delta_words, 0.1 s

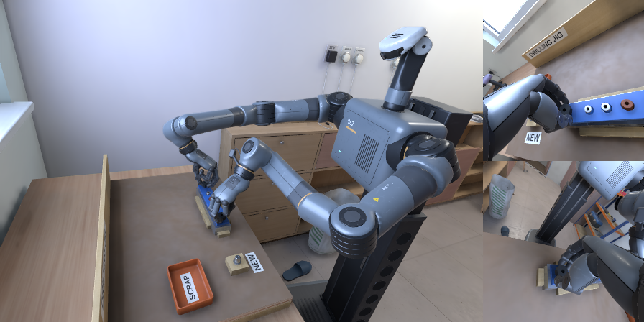R -73 533 835, 0 100 -1, 99 0 -15, 21, tips 17 28 123, 25 66 124, 6 65 124, -13 42 56. L 1 534 660, 1 100 1, 67 -1 74, 21, tips 17 -28 124, 25 -66 125, 6 -65 124, -14 -42 56. Base. Camera 637, 5 46 89, 99 -12 0

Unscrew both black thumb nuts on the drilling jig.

R right 1 up 1 tipaway 0 close 14t500503500i500499500m500499500r500501500 L up 1 near 1 tipaway 0 close 15t500497500i500502500m500501500r500500500 B500500500
